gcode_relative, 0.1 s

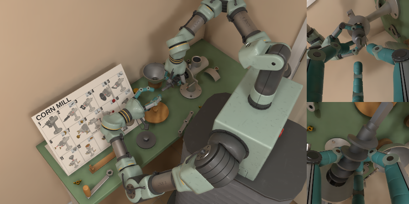R 423 -199 154, 8 -10 -99, 96 -25 10, 11, tips 0 -26 144, 7 4 141, -5 5 142. L 439 -69 162, -26 -97 0, -1 0 -100, 36, tips 0 26 146, 22 -13 146, -22 -13 146. Base. Camera -36 660 1227, 34 -51 -79, -83 -55 0

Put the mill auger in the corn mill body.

T1 G91 G1 X-0.2 Y-0.8 Z0.1 A0.0 B0.0 C0.0 S14.7
T2 G91 G1 X-0.2 Y-0.8 Z-0.2 A0.0 B0.0 C0.0 S36.0
